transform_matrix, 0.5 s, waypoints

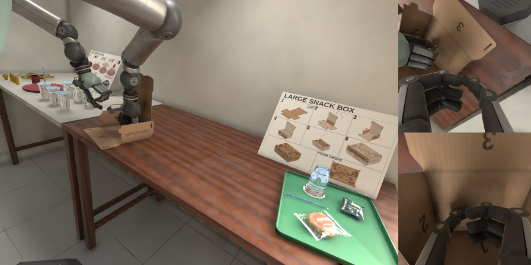R 519 29 18, 7 6 -100, 13 99 7, 0, tips 0 1 144, 23 11 108, 0 11 108, -23 11 108. L 476 193 99, 19 -35 -92, -43 81 -40, 0, tips 0 0 145, 23 -11 108, 0 -11 108, -23 -11 108. Base. Camera -26 -660 400, 78 49 -38, 57 -81 13
right matrix: -0.989 0.126 0.073 0.519 0.130 0.989 0.065 0.029 -0.065 0.074 -0.995 0.018; gripper: 0.000; thumb: 0.000 0.001 0.144; index: 0.023 0.011 0.108; middle: 0.000 0.011 0.108; ring: -0.023 0.011 0.108
left matrix: -0.881 -0.431 0.193 0.476 -0.473 0.810 -0.347 0.193 -0.007 -0.397 -0.918 0.099; gripper: 0.000; thumb: 0.000 0.000 0.145; index: 0.023 -0.011 0.108; middle: 0.000 -0.011 0.108; ring: -0.023 -0.011 0.108
base: 0.000 0.000 0.000

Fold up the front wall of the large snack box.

right matrix: -0.989 0.130 0.076 0.520 0.135 0.989 0.062 0.028 -0.067 0.071 -0.995 0.012; gripper: 0.001; thumb: 0.000 -0.008 0.149; index: 0.023 0.011 0.109; middle: 0.000 0.012 0.108; ring: -0.023 0.011 0.109
left matrix: -0.746 -0.646 0.159 0.378 -0.665 0.728 -0.163 0.162 -0.010 -0.228 -0.974 0.062; thumb: 0.000 0.001 0.145; ring: -0.023 -0.011 0.109
base: 0.000 0.000 -0.001
